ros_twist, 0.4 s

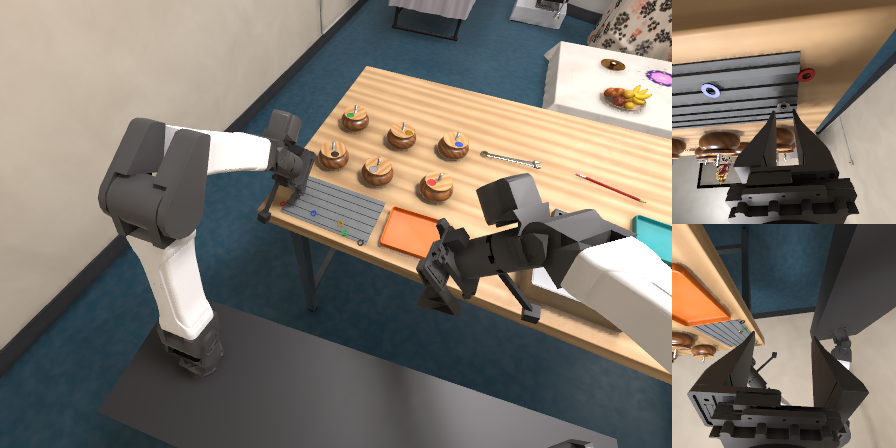R 276 -71 981, -2 64 -77, -96 20 19, 75. L 503 282 873, 59 -6 -80, 11 99 1, 23. Camera 22 22 1495, 54 18 -83, 31 -95 0

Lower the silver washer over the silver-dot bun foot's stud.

right_twist: {linear: {x: 0.000, y: 0.000, z: 0.000}, angular: {x: 0.00, y: 0.00, z: 0.00}}
right_gripper: {position: 0.075}
left_twist: {linear: {x: -0.002, y: 0.000, z: -0.016}, angular: {x: 0.00, y: 0.03, z: 0.01}}
left_gripper: {position: 0.023}
